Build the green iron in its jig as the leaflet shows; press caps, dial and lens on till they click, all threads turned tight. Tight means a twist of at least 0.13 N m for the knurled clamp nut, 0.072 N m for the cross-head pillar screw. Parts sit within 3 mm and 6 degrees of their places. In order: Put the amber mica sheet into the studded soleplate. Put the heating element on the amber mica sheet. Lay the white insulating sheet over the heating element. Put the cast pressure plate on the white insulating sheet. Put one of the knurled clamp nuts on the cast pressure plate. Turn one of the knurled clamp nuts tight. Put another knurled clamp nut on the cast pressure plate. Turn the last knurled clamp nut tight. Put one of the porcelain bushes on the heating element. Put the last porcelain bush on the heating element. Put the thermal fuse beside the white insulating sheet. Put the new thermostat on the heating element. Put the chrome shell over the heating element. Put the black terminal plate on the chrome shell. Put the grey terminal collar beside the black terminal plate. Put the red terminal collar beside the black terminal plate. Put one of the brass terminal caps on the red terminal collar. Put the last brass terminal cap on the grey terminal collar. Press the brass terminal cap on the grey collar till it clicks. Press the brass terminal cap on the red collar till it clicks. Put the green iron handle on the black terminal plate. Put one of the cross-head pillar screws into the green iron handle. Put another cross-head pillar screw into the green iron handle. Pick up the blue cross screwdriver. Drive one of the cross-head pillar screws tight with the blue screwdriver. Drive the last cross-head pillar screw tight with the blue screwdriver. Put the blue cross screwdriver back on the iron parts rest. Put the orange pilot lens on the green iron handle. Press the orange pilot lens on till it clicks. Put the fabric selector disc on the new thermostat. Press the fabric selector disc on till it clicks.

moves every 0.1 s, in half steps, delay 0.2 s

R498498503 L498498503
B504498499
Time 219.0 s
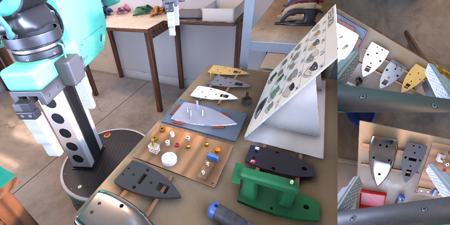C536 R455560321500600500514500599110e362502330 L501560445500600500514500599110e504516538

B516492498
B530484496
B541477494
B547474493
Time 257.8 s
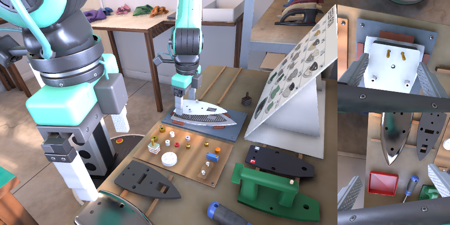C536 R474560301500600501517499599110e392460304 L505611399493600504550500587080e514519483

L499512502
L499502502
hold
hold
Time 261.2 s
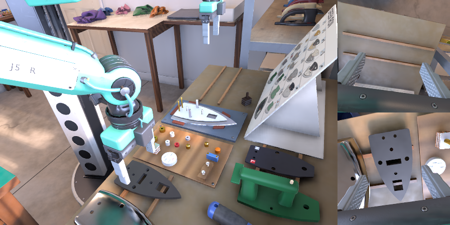C536 R474601333500600500550500587089e401496302 L535574453500600500548500588091e530492543

R503548499500502500500
R504546498
R500540500
R499532502499500497500
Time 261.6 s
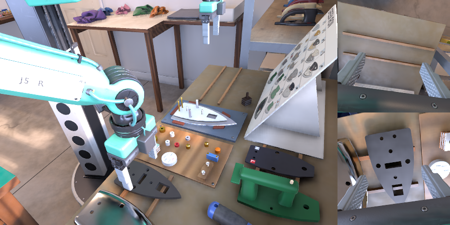C536 R475607332500600500551500586089e403501303 L535574453500600500548500588091e530492543

R499516502
hold
hold
R499496502500500500480
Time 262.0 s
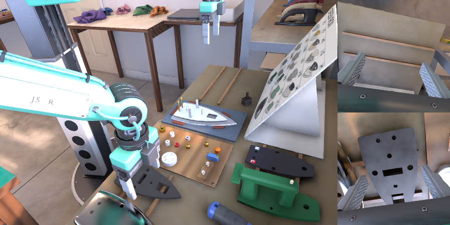C536 R475614332500600500551500586089e403506305 L535574453500600500548500588091e530492543

hold
hold
hold
hold
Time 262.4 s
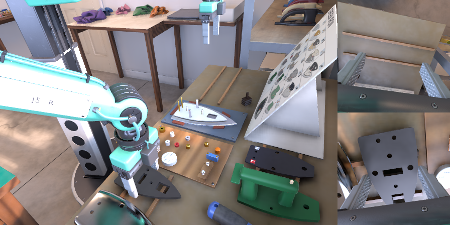C536 R475614332500600500551500586078e403506305 L535574453500600500548500588091e530492543

hold
R499468502
R501436506
R510416518
R519418538
R537442561
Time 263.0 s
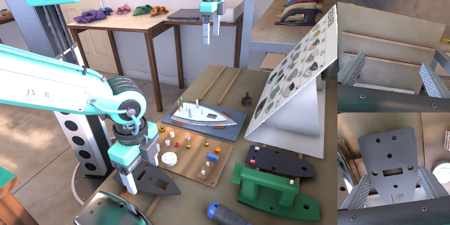C536 R476608332500600500551500586078e403502303 L535574453500600500548500588091e530492543

R549472580500498500500
R554488591
R557490590500498500500
R556490592
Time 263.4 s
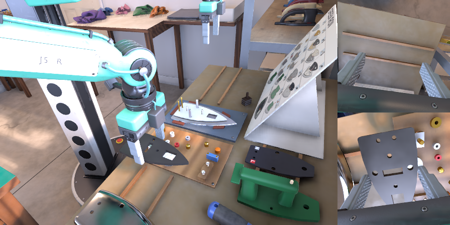C536 R482597344500600500550500586078e406506304 L534574454500600500548500588091e530492543

R555490593500498500500
R552490590e572568543
R554490591501498498500e576562548
R554488591501498498500e577558551
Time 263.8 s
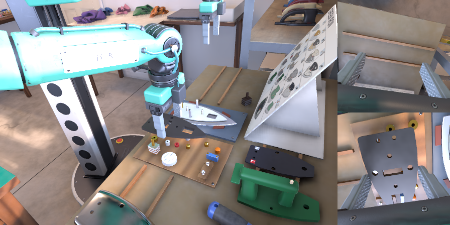C536 R494596362500600500549500587078e418524311 L535574453500600500548500588091e530492543

R553490592e580556557
R554488591500498500500e580548560
R552492587e576542562
R535512560e550532548
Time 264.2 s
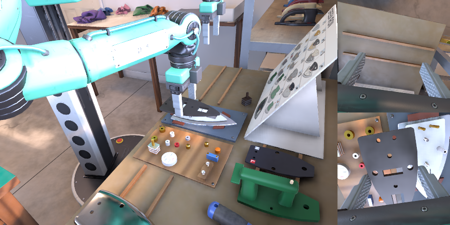C536 R506595381500600500548500588078e434536322 L535574453500600500548500588091e530492542

R516532534e523522531
R503524511
hold
R498496499
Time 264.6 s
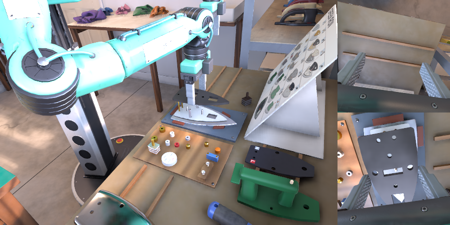C536 R514598394500600500548500588078e444543332 L535574454500600500548500588091e530492542

hold
hold
hold
R493500503500502500500
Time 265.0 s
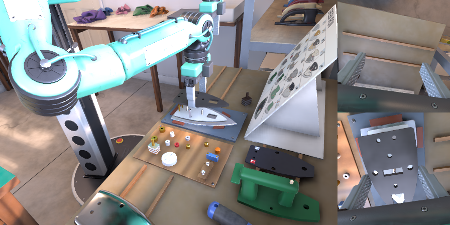C536 R514599394500600500548500588078e444543332 L535574454500600500548500588091e530492543

R491504504500504500500
R493504503
hold
hold
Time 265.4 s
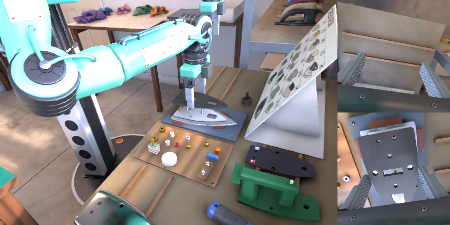C536 R513600394500600500549500587078e443544332 L535574454500600500548500588091e530492543

hold
R497502501
R497508501
R497510501
R498510503
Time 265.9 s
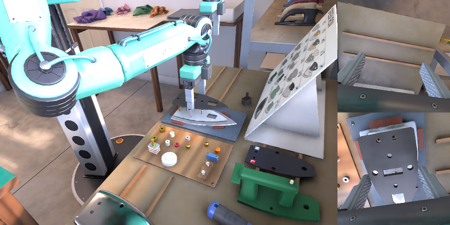C536 R513601394500600500549500587078e443544333 L535574454500600500548500588091e530492542

R498510503
R499506502
hold
R499496502
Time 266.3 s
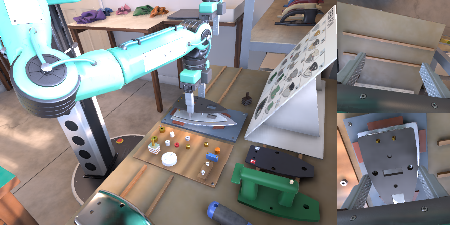C536 R513605394500600500549500587078e443545333 L535574454500600500548500588091e530492542

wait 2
R497508501
R497520501
R496528502
R498524503
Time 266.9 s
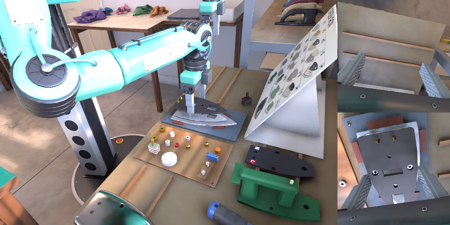C536 R513606394500600500549500587078e443545333 L535574454500600500548500588091e530492542

R499514502
hold
hold
R497494501
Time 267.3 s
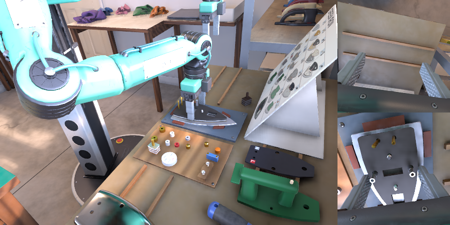C536 R513612394500600500549500587078e442547335 L535574454500600500548500588091e530492542

hold
hold
hold
R497496501
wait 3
R499498502500500500511
hold
hold
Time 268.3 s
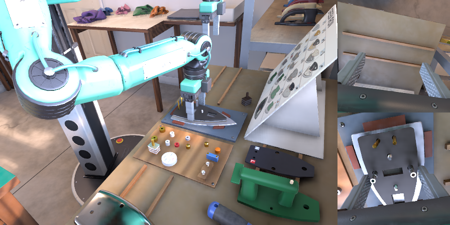C536 R513612394500600500549500587078e442547335 L535574454500600500548500588091e530492542

R497498501
R497482501
R497452501
R494436498500490500500
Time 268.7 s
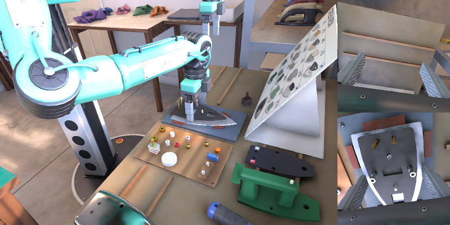C536 R513611394500600500549500587089e442547335 L535574454500600500548500588091e530492542

R483440494500476500500
R471456486500452500500
R460476482500426500500
R455490478500410500500
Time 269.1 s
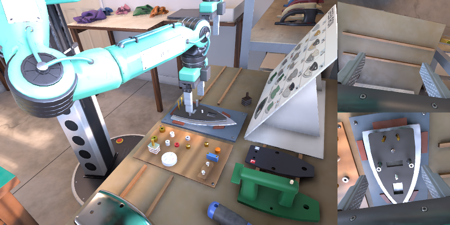C536 R512601394500600500542500591089e442543331 L535574454500600500548500588091e530492542

R450494478500404500500e484450457
R448494477500404500500
R447494476500404500500
R447494476500404500500
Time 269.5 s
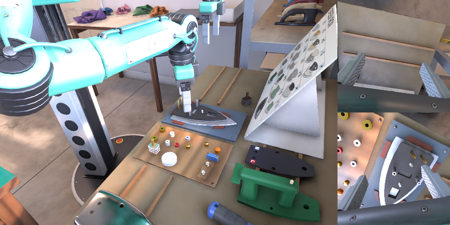C536 R503598389500600500483500598089e438534322 L534574453500600500548500588091e530492542

R447494476500402500500
R450494478500404500500
R452494479500404500500
R461508483500424500500
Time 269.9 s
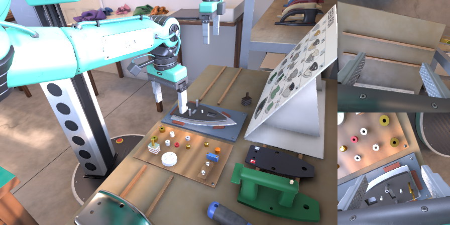C536 R492597384501600500423500564089e432524314 L534574454500600500548500588091e530492542

R476532490499460502500
R489536498
R496520502
hold
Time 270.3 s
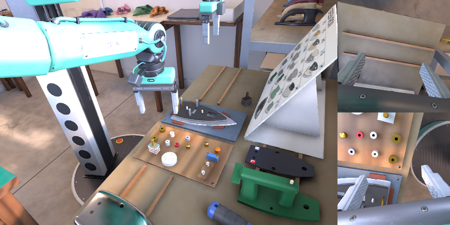C536 R484599380500600500401500517089e427519310 L534574453500600500548500588091e530492542

hold
hold
R500504500500500500460
R500510500500500500460
R502514501500500500460
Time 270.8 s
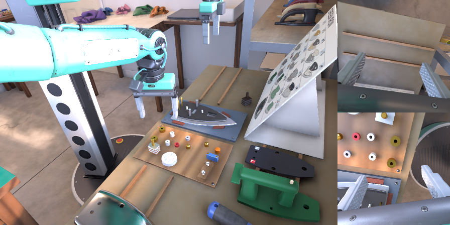C536 R484602380500600500401500517089e428520311 L534574453500600500548500588091e530492542

R501514503501500498460
R499514502501500498478
R498514499
R500514500
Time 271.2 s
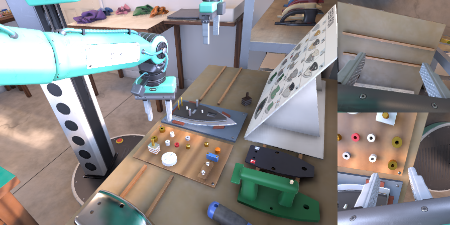C536 R485605380500600501401500516037e428521311 L535574453500600500548500588091e530492542

R502514501
R501514503
R499516502
R499522502
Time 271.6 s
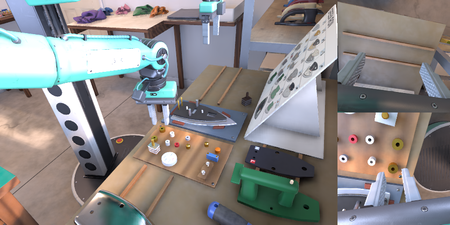C536 R485609379500600501401500516027e428522312 L534574453500600500548500588091e530492542

R499526502
R499518502
hold
hold
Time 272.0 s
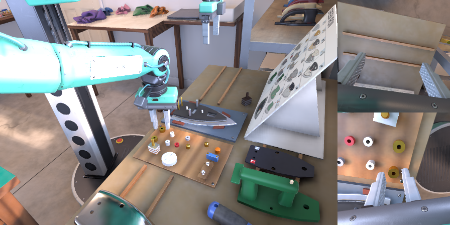C536 R485613379500600501401500517027e428524313 L535574453500600500548500588091e530492542

hold
R499498502498500499487
hold
hold
hold
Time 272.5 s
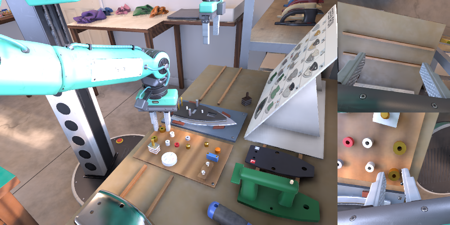C536 R485614379501600500401501517027e428525314 L535574453500600500548500588091e530492542

hold
hold
hold
hold
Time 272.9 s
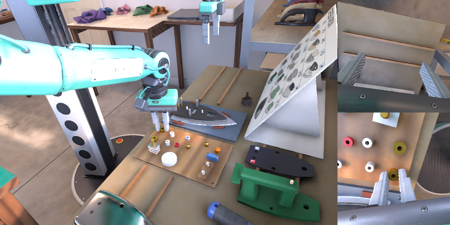C536 R485614379501600500401501517017e428525314 L535574453500600500548500588091e530492542

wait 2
R499468502
R501438503
R508422505
R515426510499494502500e521476492
R524450510499464502500
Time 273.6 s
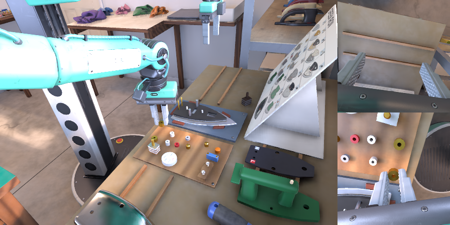C536 R485606379501600500401501516017e428522312 L535574453500600500548500588091e530492542

R530474512500432500500
R539490517502414501500
R547496520502408501500
R552498523501408498500
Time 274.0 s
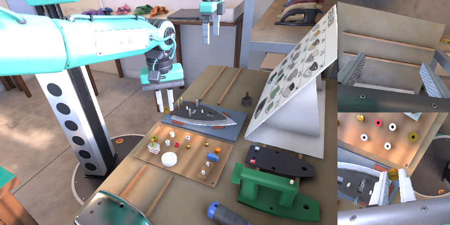C536 R491597381500600500401500483017e433519311 L535574454500600500548500588091e530492542

R553500524501406498500
R554498522500406500500
R553498521500408500500
R553498521500406500500
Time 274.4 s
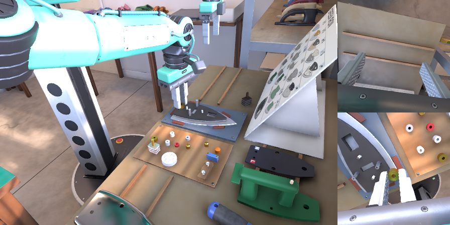C536 R502598386499600501434501425017e443519315 L535574453500600500548500588091e530492542

R551500520501408498500
R545506519500420500500
R535516515500434500500e544496523
R520534510500460500500
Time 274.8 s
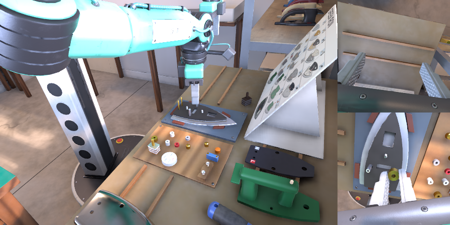C536 R513598390499600501494501400017e455518320 L535574454500600500548500588091e530492542

R505544503
R497532501
R496512502
hold
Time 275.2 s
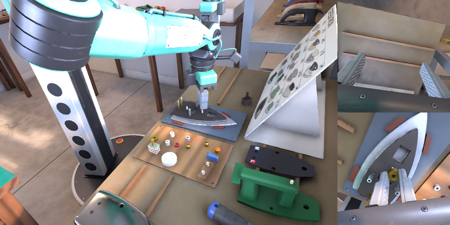C536 R517605391498600500518501402017e461519324 L535574454500600500548500588091e530492542

R499498502500500500500
hold
hold
R496500502
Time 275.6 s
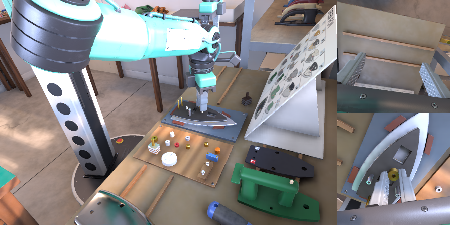C536 R517606392498600501518501402017e461520324 L535574454500600500548500588091e530492543

R497504505499500502500
R497506505
R498504503
hold
hold
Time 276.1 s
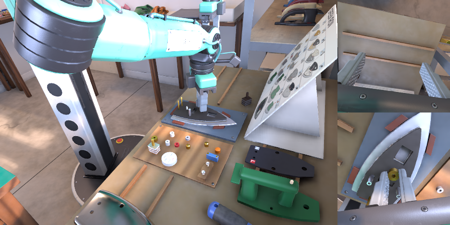C536 R517607392497600500518501402017e461521325 L535574454500600500548500588091e530492543

hold
R498504503498514499500
R498508503498536499500
R498506503498570499500
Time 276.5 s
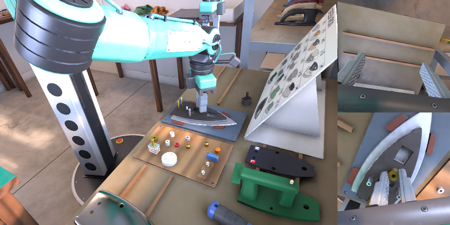C536 R517607392497600500517501401017e461521325 L535574454500600500548500588091e530492542

R499502502498600499500
R501500503498618499500
R501500503500620500500
R502500501500618500500
